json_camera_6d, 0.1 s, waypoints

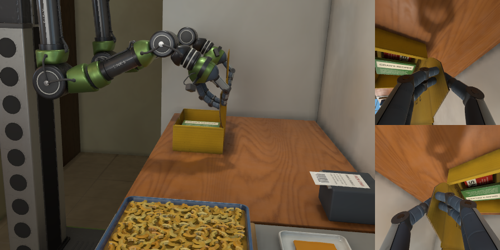R 95 -68 1168, 46 73 51, -79 7 61, 0, tips 0 -11 144, 12 4 145, -12 8 147. L 143 -155 1491, 34 92 -20, 93 -30 22, 3, tips 0 13 145, 12 -5 145, -12 -8 147. Base. Camera 419, 3 -96 -26
{"right": {"position": [0.095, -0.068, 1.168], "rotation": [-0.408, 0.682, -0.607, -0.788, 0.073, 0.612], "gripper": 0.000, "thumb": [0.000, -0.011, 0.144], "index": [0.012, 0.004, 0.145], "middle": [-0.012, 0.008, 0.147]}, "left": {"position": [0.143, -0.155, 1.491], "rotation": [-0.144, 0.265, 0.954, 0.929, -0.295, 0.222], "gripper": 0.003, "thumb": [0.000, 0.013, 0.145], "index": [0.012, -0.005, 0.145], "middle": [-0.012, -0.008, 0.147]}, "base": [0.000, 0.000, 0.000]}

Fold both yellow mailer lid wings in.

{"right": {"position": [0.096, -0.069, 1.166], "rotation": [-0.420, 0.680, -0.600, -0.782, 0.064, 0.620], "gripper": 0.000, "thumb": [0.000, -0.001, 0.140], "index": [0.012, -0.002, 0.142], "middle": [-0.012, -0.003, 0.142]}, "left": {"position": [0.142, -0.156, 1.492], "rotation": [-0.155, 0.256, 0.954, 0.928, -0.293, 0.229], "gripper": 0.000, "thumb": [0.000, 0.000, 0.139], "index": [0.012, 0.002, 0.142], "middle": [-0.012, 0.002, 0.142]}, "base": [0.000, 0.000, 0.000]}
